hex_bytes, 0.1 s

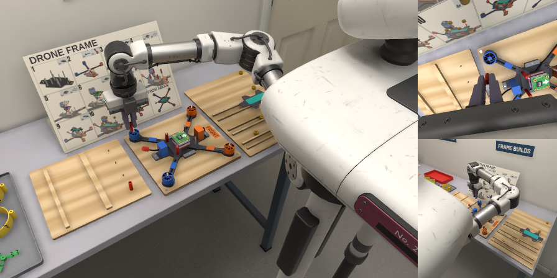R -213 696 768, -1 100 1, 88 0 47, 9. Base. Camera 800, 2 70 71, 100 -2 0

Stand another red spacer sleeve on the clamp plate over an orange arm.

7CB95E7FC7FC7F885DFFF800800800
